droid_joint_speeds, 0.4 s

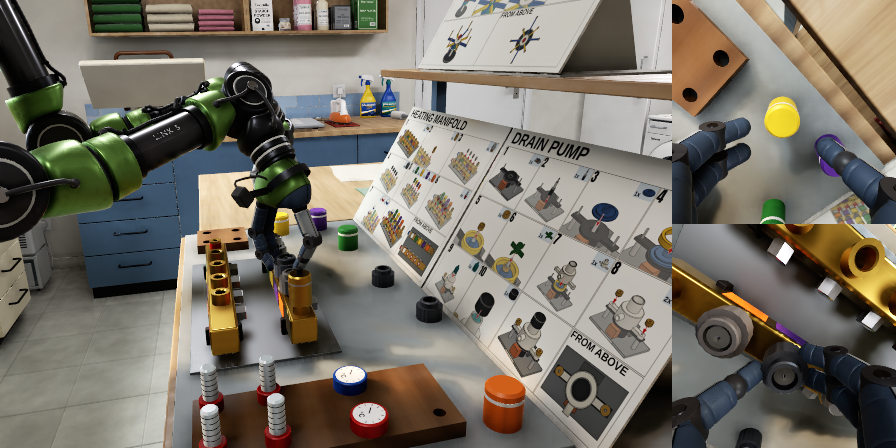R joints -34 13 93 -40 -98 -104, 508 -16 91, 0 1 -100, -63 77 1, 28, tips 0 -24 144, 12 20 146, -12 22 147. L joints 12 8 101 -18 -74 -153, 554 359 108, 0 0 -100, 76 65 0, 54, tips 0 36 145, 12 -35 146, -12 -35 146. Torso joints 736. Base. Camera 404 -755 377, 23 93 -30, 97 -25 -2

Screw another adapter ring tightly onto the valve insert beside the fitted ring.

[0.04, -0.22, 0.30, 0.28, 0.70, -0.99, 0.71, 0.000, -0.036, 0.008, 0.000, 0.027, 0.007, 0.000, 0.032, 0.007, 0.00, 0.00, 0.01, 0.00, 0.00, 0.00, 0.57, 0.000, 0.000, 0.000, 0.000, 0.000, 0.000, 0.000, 0.000, 0.000, 0.000, 0.000, 0.000, 0.000]
